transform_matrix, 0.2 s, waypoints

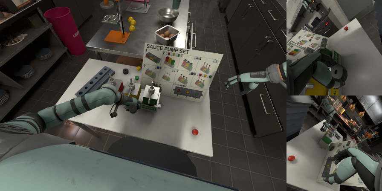R 440 -299 287, 0 0 -100, 26 97 0, 44, tips 12 11 105, 18 67 106, 3 67 106. L 334 141 108, 0 0 -100, -53 85 0, 39, tips 13 -11 104, 20 -63 105, 5 -63 105. Base. Head 14 57. Camera 68 16 704, 52 13 -85, 24 -97 0
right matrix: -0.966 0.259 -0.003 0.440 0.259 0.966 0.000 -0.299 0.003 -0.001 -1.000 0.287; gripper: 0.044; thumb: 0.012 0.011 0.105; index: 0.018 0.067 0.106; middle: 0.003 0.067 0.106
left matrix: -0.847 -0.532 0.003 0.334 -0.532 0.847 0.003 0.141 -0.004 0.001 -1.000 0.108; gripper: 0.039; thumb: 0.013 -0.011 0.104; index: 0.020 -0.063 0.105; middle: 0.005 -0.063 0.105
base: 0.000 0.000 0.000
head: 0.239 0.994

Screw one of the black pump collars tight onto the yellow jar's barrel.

right matrix: -0.966 0.259 -0.007 0.440 0.259 0.966 0.000 -0.298 0.006 -0.002 -1.000 0.288
left matrix: -0.846 -0.533 0.003 0.342 -0.533 0.846 -0.004 0.143 -0.001 -0.005 -1.000 0.158; gripper: 0.025; thumb: 0.013 -0.024 0.103; index: 0.019 -0.055 0.104; middle: 0.005 -0.055 0.103
head: 0.221 0.994
